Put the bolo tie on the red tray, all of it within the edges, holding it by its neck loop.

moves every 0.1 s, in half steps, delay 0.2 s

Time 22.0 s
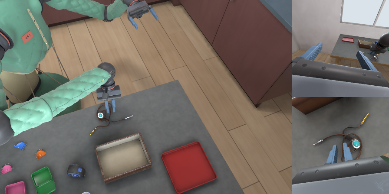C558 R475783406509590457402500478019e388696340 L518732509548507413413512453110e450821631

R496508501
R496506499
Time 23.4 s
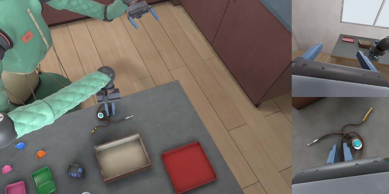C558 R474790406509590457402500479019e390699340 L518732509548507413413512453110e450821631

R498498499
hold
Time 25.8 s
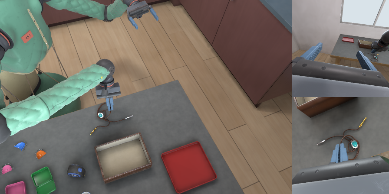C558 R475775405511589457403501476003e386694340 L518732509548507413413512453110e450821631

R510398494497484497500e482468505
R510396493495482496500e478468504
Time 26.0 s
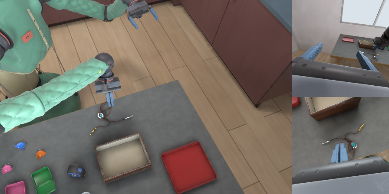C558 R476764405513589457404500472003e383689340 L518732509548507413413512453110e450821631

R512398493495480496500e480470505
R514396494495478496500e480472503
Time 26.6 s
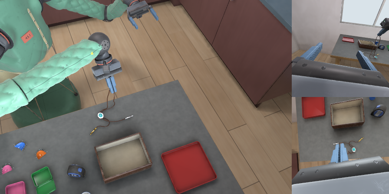C558 R481732403527586457413502451003e374678341 L518732509548507413413512453110e450821631

R510396493495476495500e484480506
R509396496495476495500e486480506
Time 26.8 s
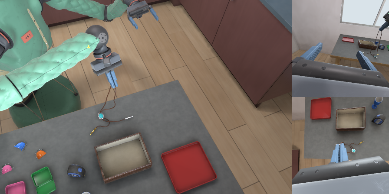C558 R483721402531585458418502443003e371676341 L518732509548507413413512453110e450821631

R507400498495478496500e490480507
R507396498495478496500e491478508
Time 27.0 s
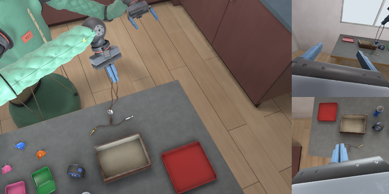C558 R484710401537584460423503436003e368673342 L518732509548507413413512453110e450821631

R502398499495480496500e493480509
R500396500495482495500e495480511
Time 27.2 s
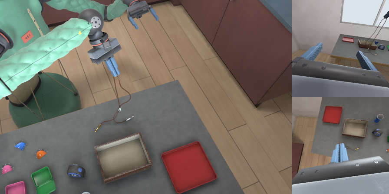C558 R485699401541583461429502430003e366670342 L518732509548507413413512453110e450821631

R499400502497484497500e499480512
R499402504497484497500e502478515
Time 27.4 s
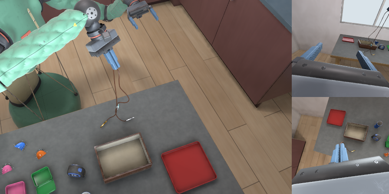C558 R485691401544582463433502426003e364668343 L518732509548507413413512453110e450820631

R500410500497488497500e504478516
R506418493499492498500e510482515
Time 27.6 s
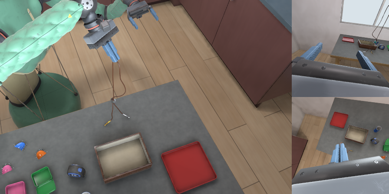C558 R485677401548581465439502421003e363665344 L518732509548507413413512453110e450821631

R513426489499494498500e516482517
R521440483498494499500e520486516
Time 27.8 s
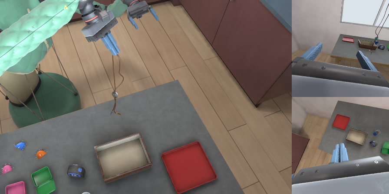C558 R486671401550580466442502419003e362663346 L518732509548507413413512453110e450821631

R527448479498496499500e523490515
R533458472499496498500e525494513
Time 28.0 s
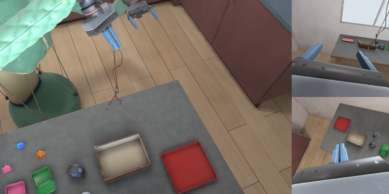C558 R487663400551580467444502417003e363660348 L518732509548507413413512453110e450821631

R540466468
R546478463
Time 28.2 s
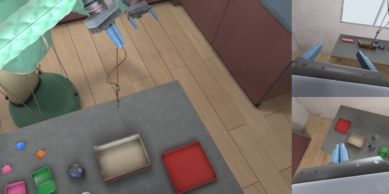C558 R491656397551580468446501416003e365659349 L518732509548507413413512453110e450821631

R552486457498498499500
R560492450499496498500e540508511
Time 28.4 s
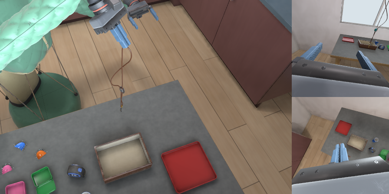C558 R496653393552579468447501416003e367658350 L518732509548507413413512453110e450821631

R565496448499496498500e542510512
R573498440499496498500e552512515
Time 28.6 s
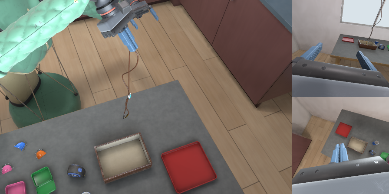C558 R501652389552579468447501415003e370659351 L518732509548507413413512453110e450821631

R578498437499494498500e557514518
R581498436e562514522
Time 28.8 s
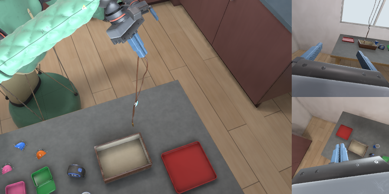C558 R510652382553579469449501414003e374659352 L518732509548507413413512453110e450821631

R581496436499496498500e568514525
R578496437499496498500e570514530
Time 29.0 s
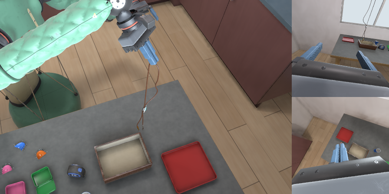C558 R519652375554579470451501413003e378660354 L518732509548507413413512453110e450821631

R576496438497496497500e571516535
R570496445497496497500e571516537
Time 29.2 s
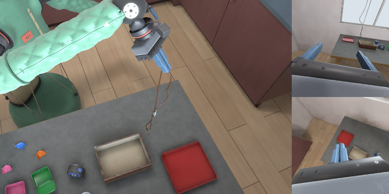C558 R528652368554579471452501412003e384661356 L518732509548507413413512453110e450820631

R562496451499496498500e570516539
R557496454e569516543
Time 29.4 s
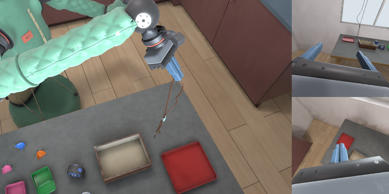C558 R535652363555579471453501412003e391662360 L518732509548507413413512453110e450821631

R551496458499498498500e568516544
R543496465e564514545
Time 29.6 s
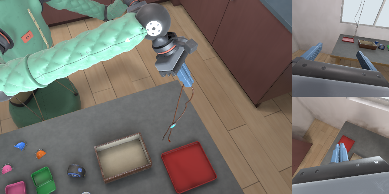C558 R543652356556578472455501411003e396663363 L518732509548507413413512453110e450820631

R536496469499498498500
R530496475498498499500
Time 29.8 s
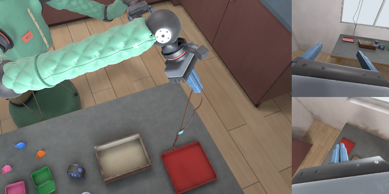C558 R549652352556578472455501411003e402664367 L518732509548507413413512453110e450820631

R522496481498498499500
R515498485
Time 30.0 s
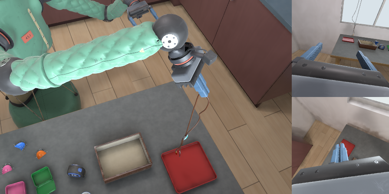C558 R552652349557578473456501410003e407665370 L518732509548507413413512453110e450820631

R507498490
hold
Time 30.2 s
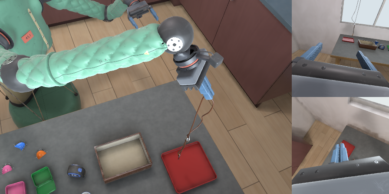C558 R555652347557578473457500410003e410666374 L518732509548507413413512453110e450820631

hold
hold
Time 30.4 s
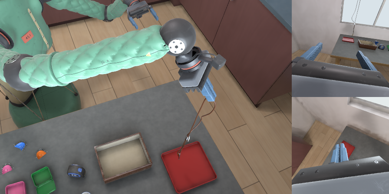C558 R557652346557578473457500410003e412666375 L518732509548507413413512453110e450820631

hold
hold
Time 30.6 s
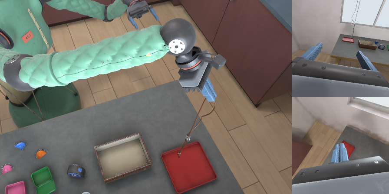C558 R557652346557577472456500410003e412666375 L518732509548507413413512453110e450820631

hold
R496498501
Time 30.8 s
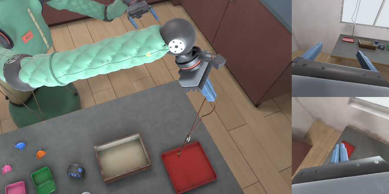C558 R557652346557577473457500410003e412666375 L518732509548507413413512453110e450820631

hold
hold
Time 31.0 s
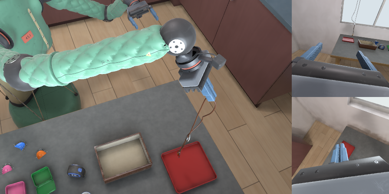C558 R557652346557577473457500410003e412666375 L518732509548507413413512453110e450820631

hold
hold
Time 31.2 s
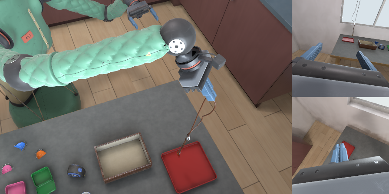C558 R557652346557577472456500410003e412666375 L518732509548507413413512453110e450820631

hold
hold
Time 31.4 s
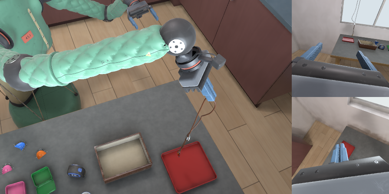C558 R557652346557577472456500410003e412666375 L518732509548507413413512453110e450820631

hold
hold
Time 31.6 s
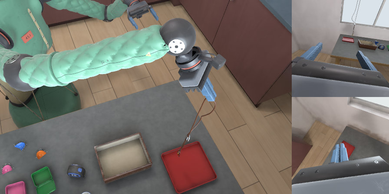C558 R557652346557577472456500410003e412666375 L518732509548507413413512453110e450820631

hold
hold
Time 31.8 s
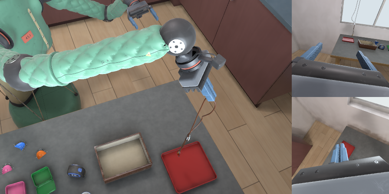C558 R557652346557577472456500410003e412666375 L518732509548507413413512453110e450820631

R496508501
R496522501
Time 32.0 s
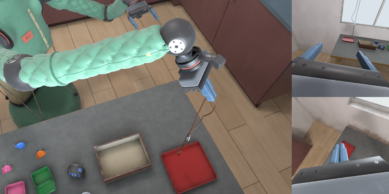C558 R557652346557577472456500410003e412666375 L518732509548507413413512453110e450820631

R496542499
R496554501e498528477
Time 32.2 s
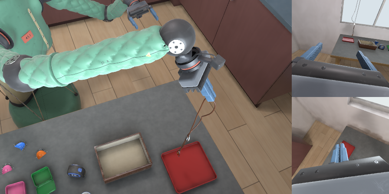C558 R557654346557577472456500410003e412666374 L518732509548507413413512453110e450820631

R495554503502498501500
R496544505
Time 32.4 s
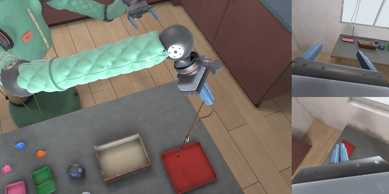C558 R557659346557577472456500410003e410668371 L518732509548507413413512453110e450820631

R504536514
R513530520
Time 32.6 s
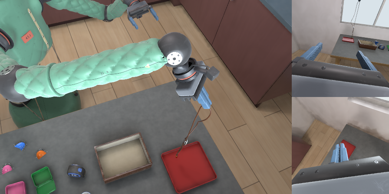C558 R557665346557578473457500410003e408670367 L518732509548507413413512453110e450820631

R521530521
R527536514
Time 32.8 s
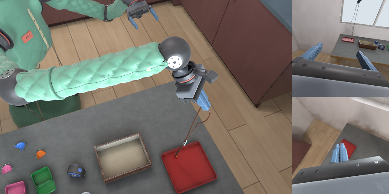C558 R558669348557578473457500410003e408672366 L518732509548507413413512453110e450820631

R532546511500498500500e545524525
R537552510
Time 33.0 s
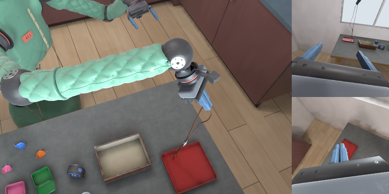C558 R561673350557578473457500410003e410674366 L518732509548507413413512453110e450820631

R541554508500500500500
R548560501
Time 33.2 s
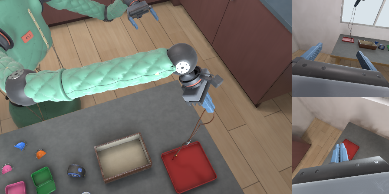C558 R565678351557578474458500409003e412676368 L518732509548507413413512453110e450821631

R545562488
R540562476500500500500
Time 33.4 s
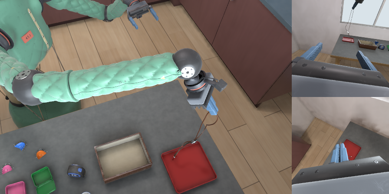C558 R570685352556578474458500409003e416678369 L518732509548507413413512453110e450821631

R528560466
R520560466e541544524
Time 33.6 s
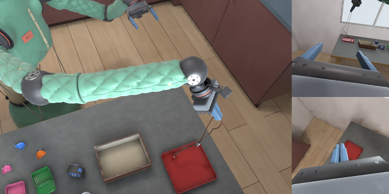C558 R575692350556578474458500409003e421682372 L518732509548507413413512453110e450820631

R510562459e531542515 L496496499
R500558456500500500500
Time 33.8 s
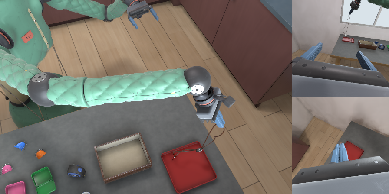C558 R579699347556579474458500409003e424687374 L518732509548507413413512453110e450820631

R488562453
R480562455
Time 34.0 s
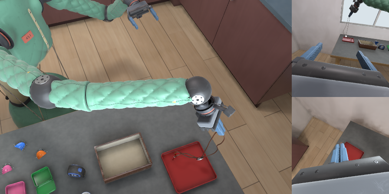C558 R580705342556579474458500409003e425689373 L518732509548507413413512453110e450820631

R471562456502500501500
R462562458501500502500
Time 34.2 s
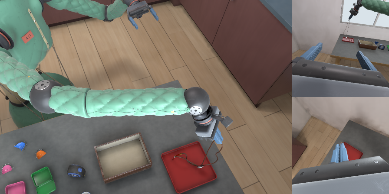C558 R579712337556579474458500409003e425693371 L518732509548507413413512453110e451821631

R457562463501500502500e479536463
R453560468501500502500e473530463
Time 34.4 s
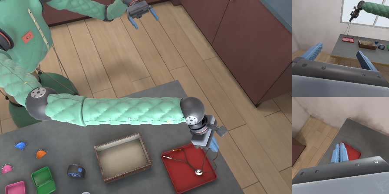C558 R576720332556579474458500409003e422697365 L518732509548507413413512453110e451821631

R444560478501500502500e465530457
R436560492501500502500e453526453
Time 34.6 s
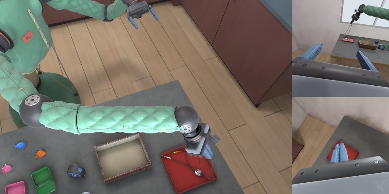C558 R572725329555579474458500409003e417700360 L518732509548507413413512453110e450821631

R438562514501500502500
R445560534503500503500
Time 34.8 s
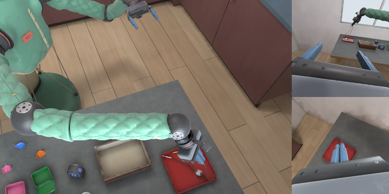C558 R565734327554580474457500410003e411701353 L518732509548507413413512453110e450820631

R459562551503498505500
R471562558 L499498502
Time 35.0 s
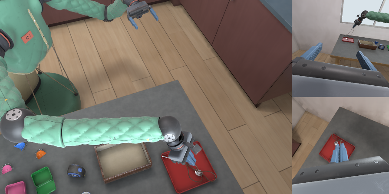C558 R559740329554580475457500410003e403703347 L518732509548507413413512453110e450821631

R488560563501500502500e510518503
R498562566
